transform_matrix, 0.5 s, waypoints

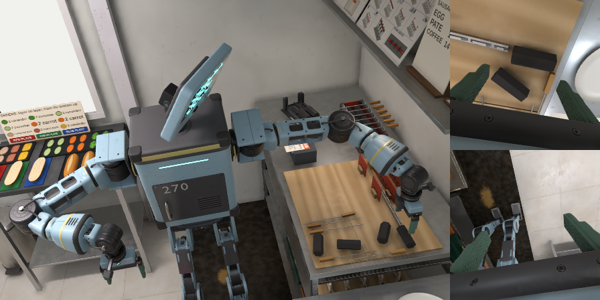R 299 -269 134, 0 0 -100, 0 -100 0, 110. L 253 764 108, -1 0 -100, 100 -4 -1, 101. Base. Camera 1251 99 1337, -79 3 -61, 13 98 -12
right matrix: 1.000 0.001 -0.002 0.299 0.001 -1.000 0.001 -0.269 -0.002 -0.001 -1.000 0.134; gripper: 0.110
left matrix: 0.039 0.999 -0.011 0.253 0.999 -0.039 -0.003 0.764 -0.004 -0.011 -1.000 0.108; gripper: 0.101
base: 0.000 0.000 0.000

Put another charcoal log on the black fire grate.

right matrix: 1.000 0.001 -0.002 0.298 0.001 -1.000 0.002 -0.269 -0.002 -0.002 -1.000 0.134
left matrix: 0.025 1.000 -0.009 0.269 1.000 -0.025 0.004 0.767 0.004 -0.009 -1.000 0.096
